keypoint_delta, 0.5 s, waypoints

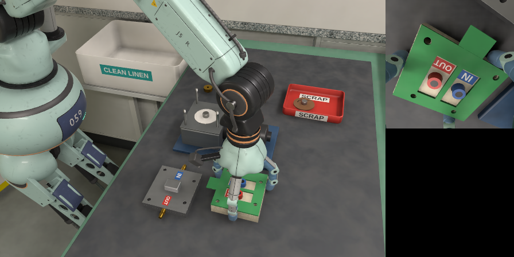R 68 576 460, 0 100 0, 33 0 94, 108, tips 0 -63 147, 53 30 147, -54 30 147. Base. Camera 603, -4 66 75, 100 6 0

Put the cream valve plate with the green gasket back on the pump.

R499418503505501514496501485t500511500i485492500m516492500 B500500500
